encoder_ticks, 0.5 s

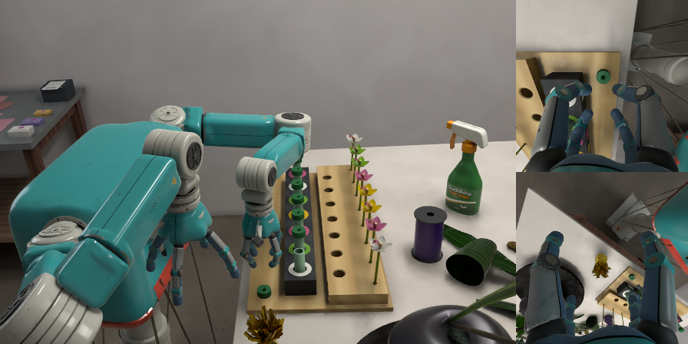R joints 95 81 -48 130 129 -105 -11, 270 -261 310, 0 0 -100, 0 100 0, 126, tips 0 -73 123, 72 0 123, 0 72 123, -72 0 123. L joints 82 27 -65 114 -91 98 -24, 320 28 117, -1 0 -100, -59 -81 0, 44, tips 0 28 123, 28 0 123, 0 -29 123, -28 0 123. Torso joints 609. Base. Camera 562 -931 869, -21 85 -47, 98 20 -7
3125,2969,1502,3527,3519,851,1924,126,0,-73,123,72,0,123,0,72,123,-72,0,123,2981,2356,1304,3346,1010,3159,1773,44,0,28,123,28,0,123,0,-29,123,-28,0,123,609,0,0,2048

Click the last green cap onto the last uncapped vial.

3125,2969,1502,3527,3519,852,1924,126,0,-73,123,72,0,123,0,72,123,-72,0,123,2916,2330,1225,3332,910,3102,1766,43,0,28,123,28,0,123,0,-28,123,-28,0,123,609,0,0,2048
